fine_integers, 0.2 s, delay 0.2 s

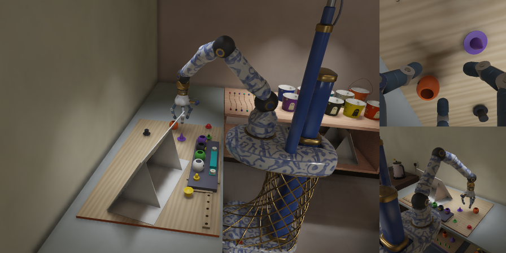R 486 -134 111, -1 2 -100, 73 68 1, 64, tips 0 -40 146, 35 20 146, -35 20 147. Base. Camera 309 1219 787, 8 -88 -47, -99 -12 6
48563,-13440,11149,-12423,-28723,-207,6395,0,-3974,14622,3451,1980,14643,-3486,2042,14652,0,0,0

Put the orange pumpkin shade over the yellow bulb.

52404,-17083,11027,-4959,-30931,-117,6436,0,-3991,14623,3478,1987,14644,-3509,2061,14654,14,4,0
